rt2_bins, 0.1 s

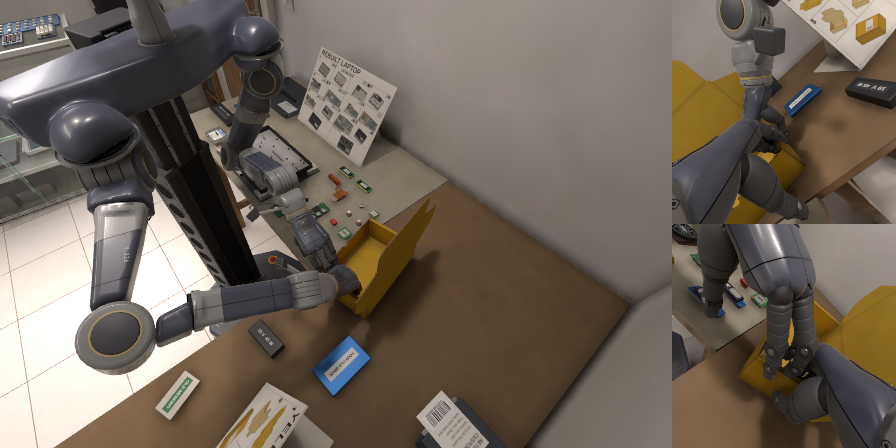R 449 -62 37, 0 0 -100, 16 99 1, 6, tips 18 38 123, 21 58 124, 4 60 124, -12 60 122, -27 61 109. L 360 -38 75, 19 -8 -98, -87 44 -21, 96, tips 15 6 124, 21 -100 126, 3 -115 124, -13 -100 122, -28 -99 105. Base. Camera 648 -389 805, -32 53 -78, 87 50 -2

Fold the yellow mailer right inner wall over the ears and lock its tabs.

0 128 128 128 128 128 128 254 128 126 128 128 129 128 128 128 128 128 128 128 128 128 128 128 127 135 128 128 128 38 128 128 128 128 128 128 128 130 127 128 128 128 128 128 128 128 128 128
